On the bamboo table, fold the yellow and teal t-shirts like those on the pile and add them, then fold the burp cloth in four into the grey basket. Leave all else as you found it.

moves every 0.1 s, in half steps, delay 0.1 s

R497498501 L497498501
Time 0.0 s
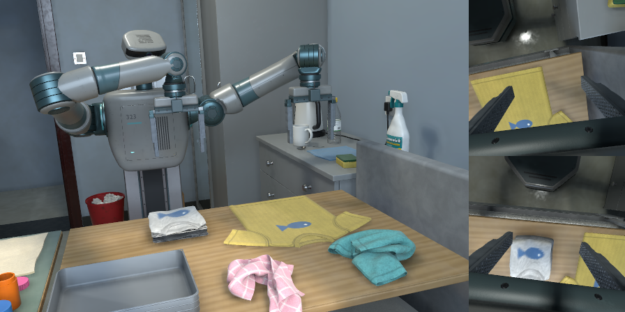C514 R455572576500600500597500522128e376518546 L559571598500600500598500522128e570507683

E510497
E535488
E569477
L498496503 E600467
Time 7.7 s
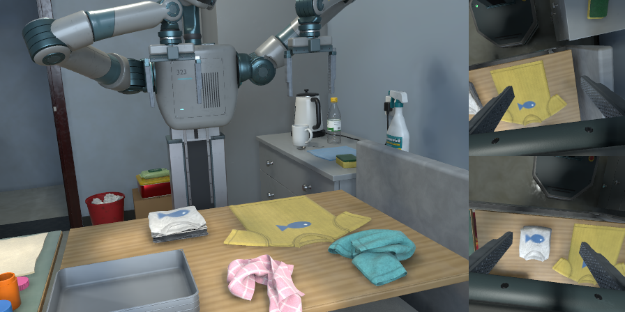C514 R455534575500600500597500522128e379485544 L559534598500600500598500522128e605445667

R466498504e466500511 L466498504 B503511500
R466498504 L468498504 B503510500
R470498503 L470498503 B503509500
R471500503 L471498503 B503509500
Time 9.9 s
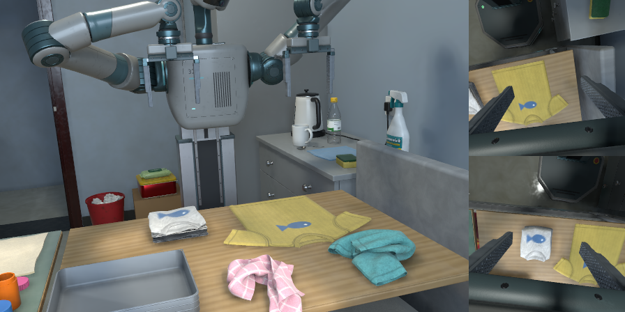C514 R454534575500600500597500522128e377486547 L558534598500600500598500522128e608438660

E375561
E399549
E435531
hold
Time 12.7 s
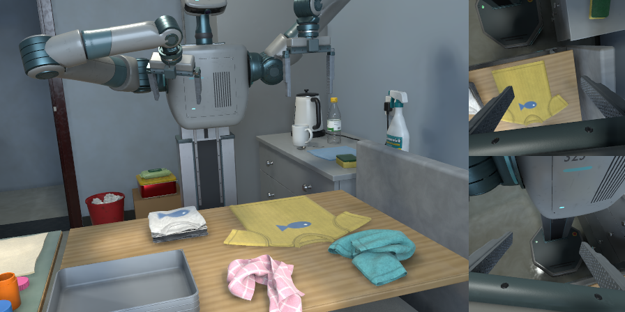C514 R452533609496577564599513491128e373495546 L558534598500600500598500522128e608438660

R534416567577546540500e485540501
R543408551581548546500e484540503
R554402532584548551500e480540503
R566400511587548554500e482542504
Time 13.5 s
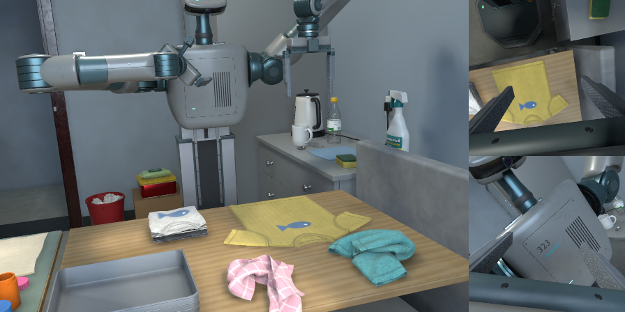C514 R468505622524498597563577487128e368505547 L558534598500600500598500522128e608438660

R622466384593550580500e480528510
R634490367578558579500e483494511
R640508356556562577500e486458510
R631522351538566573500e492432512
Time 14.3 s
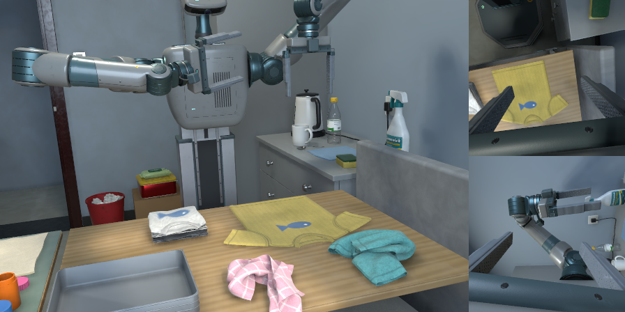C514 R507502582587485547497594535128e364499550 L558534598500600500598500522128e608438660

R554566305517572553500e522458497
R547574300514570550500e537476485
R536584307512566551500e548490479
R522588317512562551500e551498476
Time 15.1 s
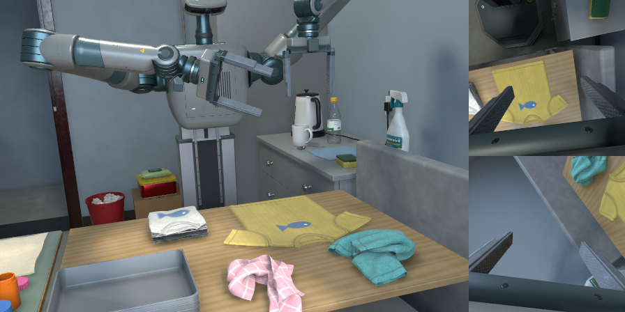C514 R520527524591538482480576562128e375489547 L558534598500600500598500522128e608438660

R457584411520540552500e556502480
R450580431521536550500e555502481
R446572449521532550500e553502483
R442566467523528548500e550504484
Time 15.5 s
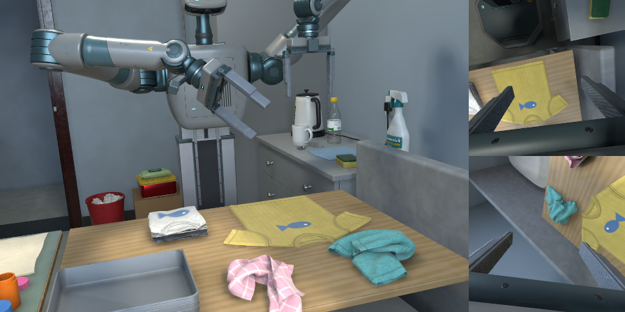C514 R514542508571564469476562575128e382490544 L558534598500600500598500522128e608438660

R441560481524524547500e550502486
R441552494524522545500e547502487
R443544505525518543500e549502488
R444536514524516540500e546502489
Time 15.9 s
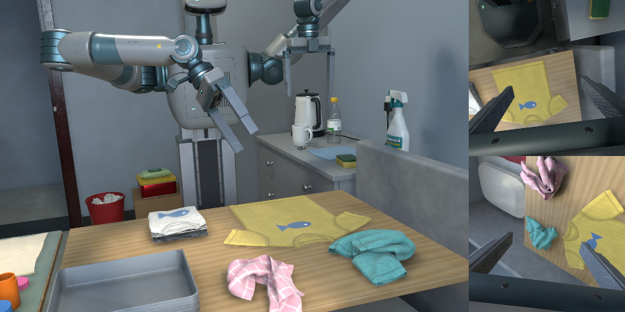C514 R505552503548583470474545585128e389490541 L558534598500600500598500522128e608438661

R448530520525512538500e544502490
R451522525524510534500e539506491
R454516528523508531500e537504492
R456510529522506529500e534504493
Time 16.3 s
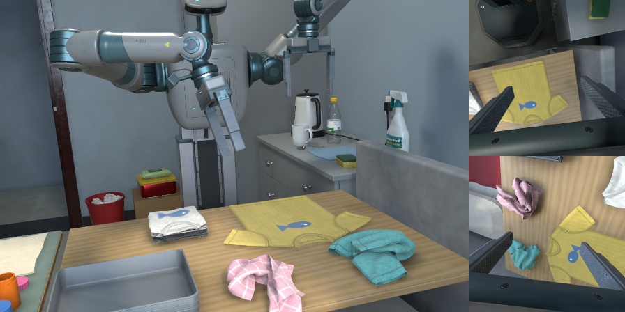C514 R496558505527594480473528592128e396491540 L558534598500600500598500522128e608438661

R462506529520504526500e532504494
R465504528519504524500e532504494
R469500527516502521500e527504495
R474500527515502518500e525502496
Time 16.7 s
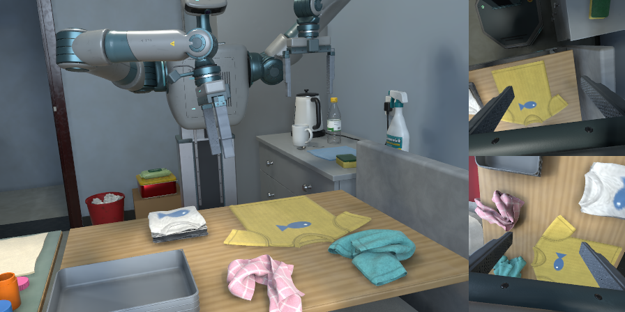C514 R490559510512599490473513595128e400491539 L558534598500600500598500522128e608438661

R477498522512502515500e520504497
R481498519511502512500e516504497
R486496514507500509500e516504497
R490496511e511502498
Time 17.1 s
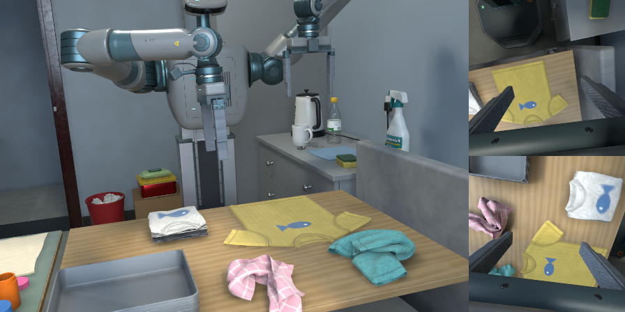C514 R486559513503600498473503596128e403491539 L558534598500600500598500522128e608438661

R493498508503500503500e507504498
R496498505501500503500
hold
hold
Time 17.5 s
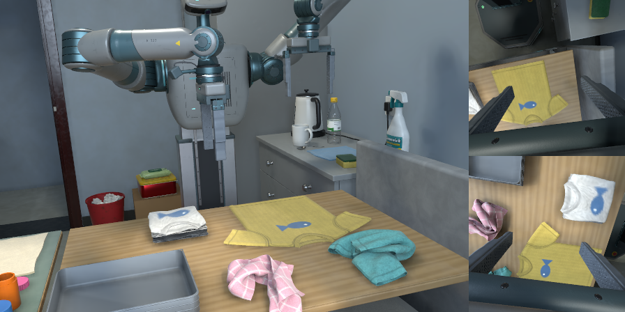C514 R485559514500600500473500596128e403491539 L558534598500600500598500522128e608438661

R497498501
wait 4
R495496502
hold
hold
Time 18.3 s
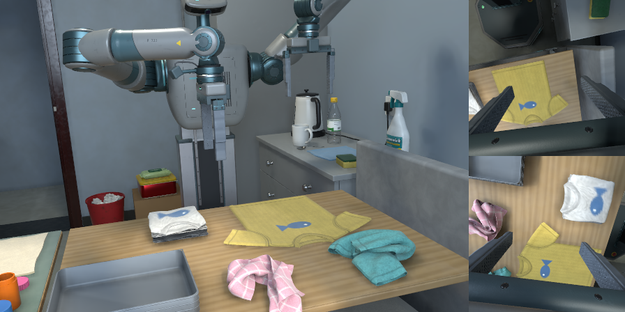C514 R485559514500600500473500596128e404491539 L558534598500600500598500522128e608438661

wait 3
L499498502
L504496501
L508494501497498501500
L513492498497498503500e507508515
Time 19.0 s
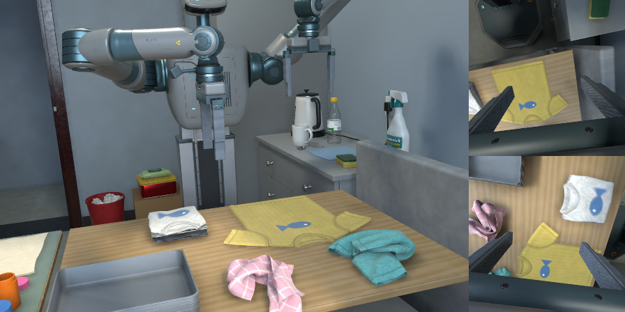C514 R485559514500600500473500596128e403491539 L558534598500600500598500522128e609438661

L518492498494496504500e510510520
L522490497494496504500e512510526
L527488497494496504500e515512531
L530488498494496506500e517518536
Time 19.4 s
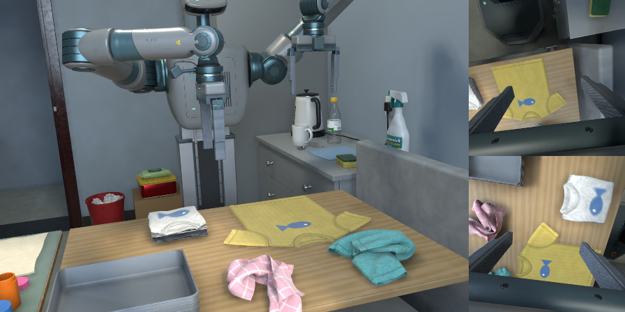C514 R485559514500600500473500596128e403491539 L561533597497600497597503524128e610440665

L535488497491496507500e519522541
L537486496491494507500e523526544
L542486496488494509500e524530547
L546488497488494509500e525536549
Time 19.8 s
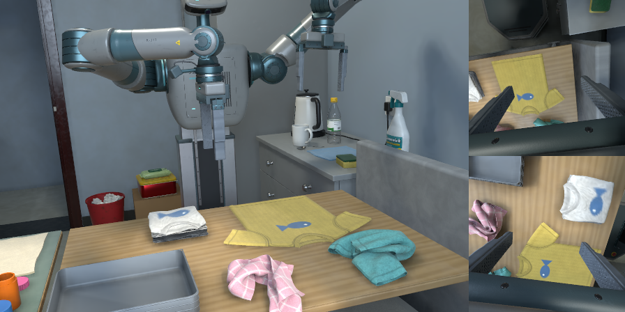C514 R485559514500600500473500596128e403491539 L567531596493599493596509526128e614444672

L547490498488494511500e528542552
L549492498487496512500e530548553
L551494499487496512500e530552553
L551498499486498514500e530558553
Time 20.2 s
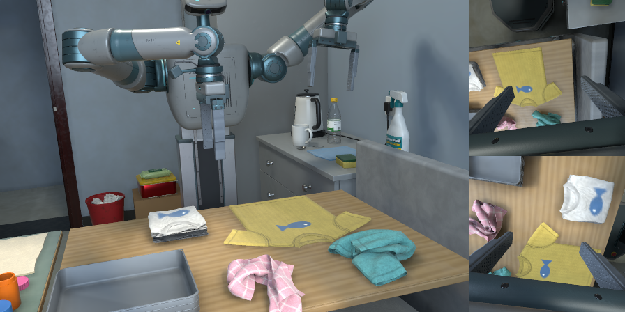C514 R485559514500600500473500596128e403491539 L575530596487598486594517528128e618451681

L551502499486498514500e531564549
L549506498486500516500e532572547
L547512498486500516500e532578541
L544518494485502518500e533584537
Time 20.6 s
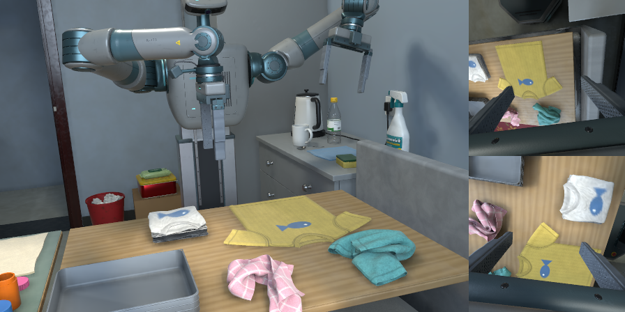C514 R485559514500600500473500596128e403491539 L584530595478595478592528527128e624461690

L539522491485504518500e532586528
L536526487483508517500e532592522
L529532485483510517500e531598513
L522536480483512517500e531600502
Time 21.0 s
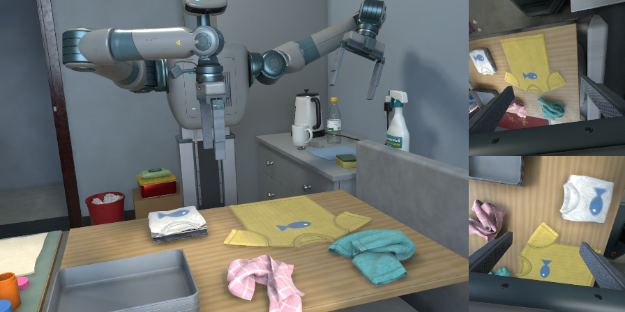C514 R485559514500600500473500596128e403491539 L590533594469591471590538523128e629476696

L515542476483514517500e531606492
L507544468483516517500e529604478
L496546463483520517500e528608468
L488548456484522516500e527608452
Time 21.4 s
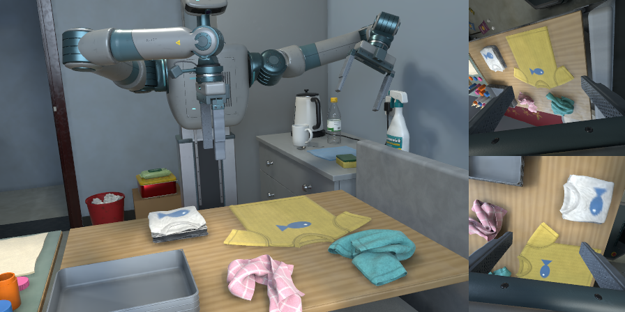C514 R485559514500600500473500596128e403491539 L593541589456583465586550510128e634491697

L478548450485526514500e525606441
L469546444483528511500
Re506502500 L459546441484530509500e515590421
L450544438485532507500e514582412
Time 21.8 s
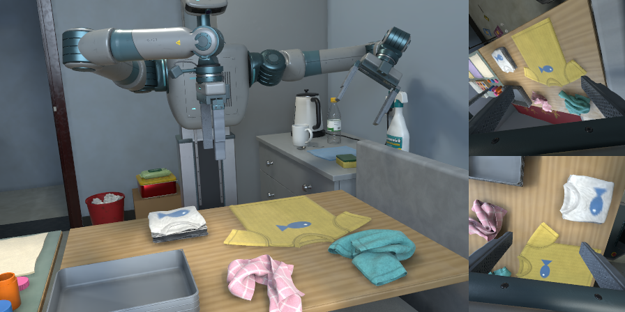C514 R485559514500600500473500596128e403491539 L590548581444576466582557494128e638507689

L443540433483534505500e509570401
L434536430484536503500e505562391
L430532429483538500500e501546390
L427528432484538498500e496534386
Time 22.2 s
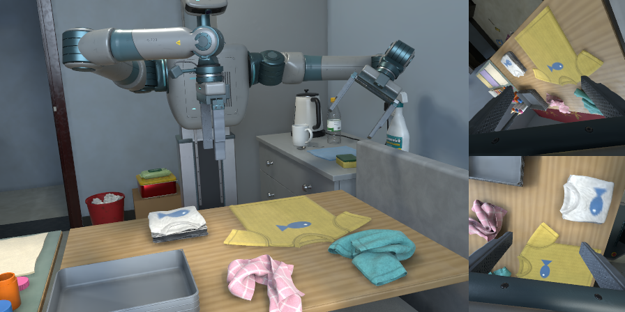C514 R485559514500600500473500596128e403491539 L582555570436571471577558474128e639519675

L424524433485540495500e492520385
L423520435484540492500e487508381
L425516437485540488500e482494377
L426514440486540486500e478484378
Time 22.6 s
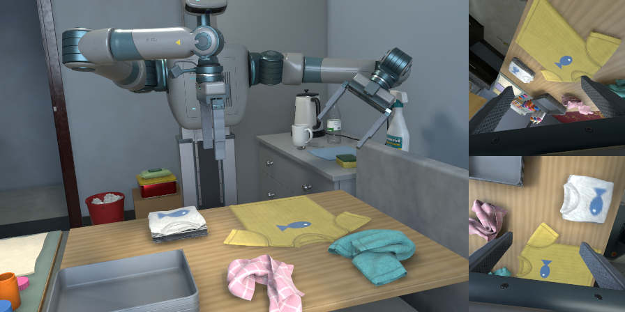C514 R485559514500600500473500596128e403491539 L570560559432570479570554452128e638523657

L429510443484540484500e474474382
L434508447485540482500e471464390
Re507500498 L441506451486538478500e466452392
L446506453487536476500e465446396
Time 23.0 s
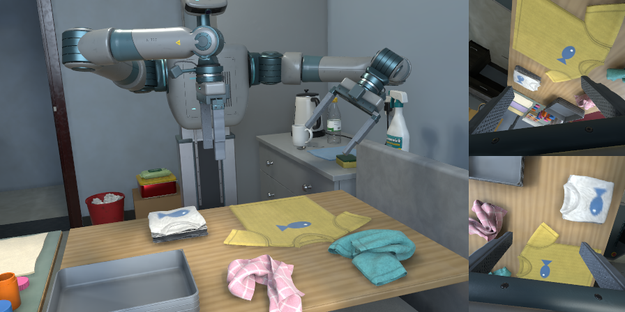C514 R485559514500600500473500596128e403491539 L560562550434575489561544434128e635520639

L456504457488534474500e458438402
L465502460488534473500e456432408
L475500463491532471500e453426416
L485498465492530469500e451426421
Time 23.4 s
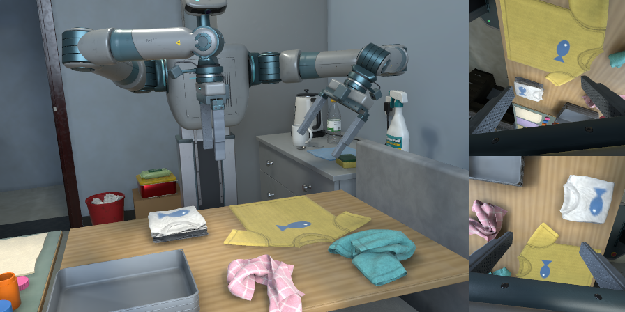C514 R485559514500600500473500596128e403491539 L553563543444583496551531420128e629511624

L492496468492528468500e451426430
L501492468493524466500e450424438
L508490471495522466500e448422443
L514486473495520466500e448424450
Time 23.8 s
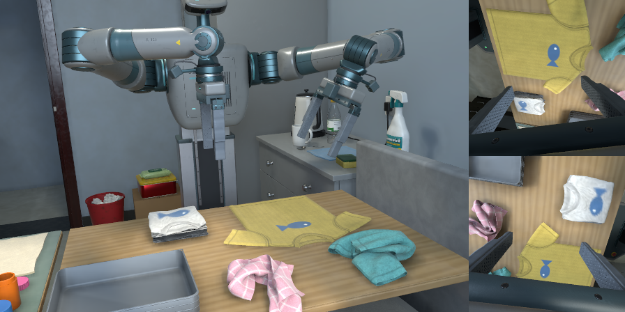C514 R485559514500600500473500596128e403491539 L552563538456590500544522413128e622499613

L519482475494520468500e449422459
L523478476495518471500e451426466
L527476478495516471500e453432471
L527474478497514473500e454438473
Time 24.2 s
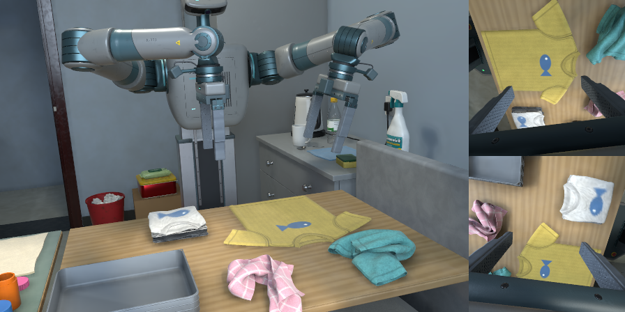C514 R485559514500600500473500596128e403491539 L555560533474597502536511407128e615486606

L528474480497512473500e456444476
L528472482496510475500e458448481
L526472486497508478500e463454485
L524474487497506480500e466458488
